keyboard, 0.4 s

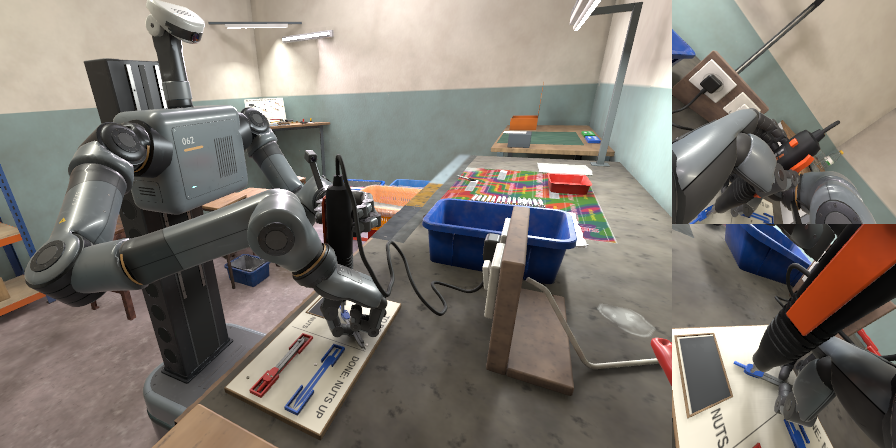R 17 358 434, -2 100 0, 99 2 12, 0, tips 17 34 108, 24 53 109, 6 45 63, -13 39 58. L -5 183 488, -30 -4 -95, -95 2 30, 37, tips 17 -22 124, 26 -75 125, 6 -75 124, -13 -38 60. Base. Camera 370, -2 37 93, 100 5 0

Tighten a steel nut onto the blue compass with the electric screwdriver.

L> x15
